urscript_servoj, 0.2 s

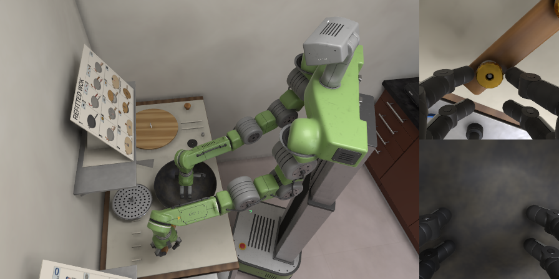R joints -40 24 39 23 32 -102 -35, 491 149 30, 1 1 -100, -28 96 1, 70, tips 18 -43 146, 18 43 147, -18 43 146, -18 -43 146. L joints 35 -3 85 9 36 -111 50, 460 467 103, 0 0 -100, -66 -75 0, 29, tips 19 23 147, 18 -22 147, -18 -22 147, -18 22 146. Torso joints 776. Base. Camera 200 825 1327, 16 -61 -78, -96 -29 2
servoj([-0.6978, 0.4120, 0.6732, 0.4088, 0.5575, -1.7837, -0.6038]) # right
rq_move(113) # right
set_thumb([0.018, -0.043, 0.146]) # right
set_index([0.018, 0.043, 0.147]) # right
set_middle([-0.018, 0.043, 0.146]) # right
set_ring([-0.018, -0.043, 0.146]) # right
servoj([0.6134, -0.0603, 1.4905, 0.1564, 0.6271, -1.9377, 0.8702]) # left
rq_move(197) # left
set_thumb([0.019, 0.023, 0.147]) # left
set_index([0.018, -0.022, 0.147]) # left
set_middle([-0.018, -0.022, 0.147]) # left
set_ring([-0.018, 0.022, 0.146]) # left
set_torso([0.776])
set_base([0.000, 0.000, 0.0000])

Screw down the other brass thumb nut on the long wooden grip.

servoj([-0.6954, 0.4221, 0.6384, 0.4001, 0.5473, -1.7567, -0.6170]) # right
rq_move(100) # right
set_thumb([0.018, -0.043, 0.147]) # right
set_index([0.018, 0.050, 0.147]) # right
set_middle([-0.018, 0.044, 0.146]) # right
set_ring([-0.018, -0.052, 0.148]) # right
servoj([0.6033, -0.0922, 1.5730, 0.0777, 0.6094, -1.8980, 1.3753]) # left
set_thumb([0.019, 0.022, 0.147]) # left
set_ring([-0.018, 0.022, 0.147]) # left
set_torso([0.775])
set_base([0.000, 0.000, -0.0001])
